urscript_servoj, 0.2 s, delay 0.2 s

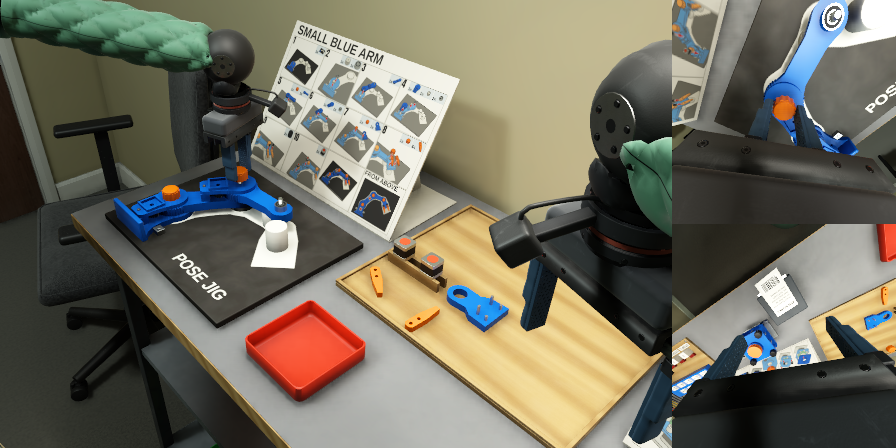R joints 111 71 -86 131 -69 103 -99, 526 -330 299, 0 0 -100, 32 95 0, 110. L joints 116 64 -123 113 97 -77 153, 697 394 93, 0 0 -100, -95 -31 0, 31. Torso joints 608. Base. Camera 160 -435 663, 56 59 -58, 73 -68 1
servoj([1.9440, 1.2454, -1.5092, 2.2921, -1.2070, 1.7969, -1.7286]) # right
rq_move(0) # right
servoj([2.0319, 1.1137, -2.1436, 1.9713, 1.6934, -1.3468, 2.6709]) # left
rq_move(184) # left
set_torso([0.608])
set_base([0.000, 0.000, 0.0000])

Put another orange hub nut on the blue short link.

servoj([2.0211, 1.1140, -2.1452, 1.9718, 1.6844, -1.3373, 2.6728]) # left
rq_move(255) # left
set_base([0.000, 0.000, 0.0002])
